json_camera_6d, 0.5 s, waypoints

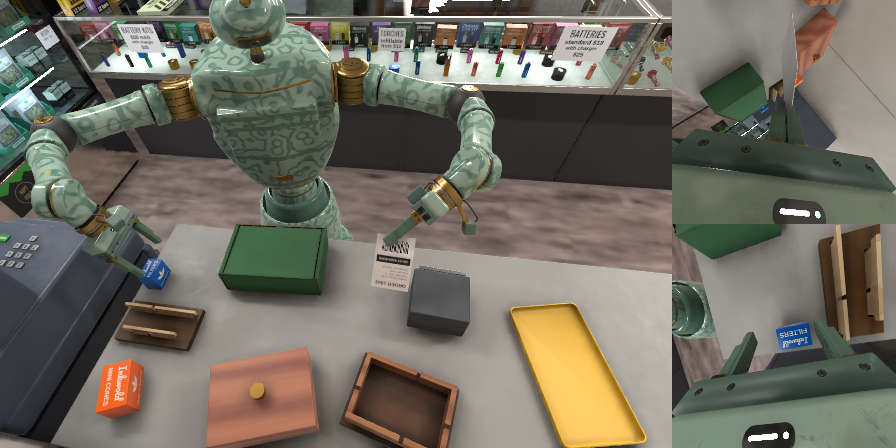R -445 73 826, 44 58 69, -12 80 -59, 80. L 109 30 704, -75 64 16, -17 5 -98, 0. Base. Camera 1601, -6 -63 -78
{"right": {"position": [-0.445, 0.073, 0.826], "rotation": [0.890, -0.177, -0.419, -0.121, 0.796, -0.593], "gripper": 0.080}, "left": {"position": [0.109, 0.030, 0.704], "rotation": [0.640, 0.765, -0.074, -0.171, 0.048, -0.984], "gripper": 0.000}, "base": [0.000, 0.000, 0.000]}

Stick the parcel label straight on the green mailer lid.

{"right": {"position": [-0.460, 0.077, 0.824], "rotation": [0.893, -0.174, -0.415, -0.121, 0.795, -0.594], "gripper": 0.080}, "left": {"position": [0.109, 0.030, 0.704], "rotation": [0.642, 0.763, -0.072, -0.168, 0.048, -0.985], "gripper": 0.000}, "base": [0.000, 0.000, 0.001]}
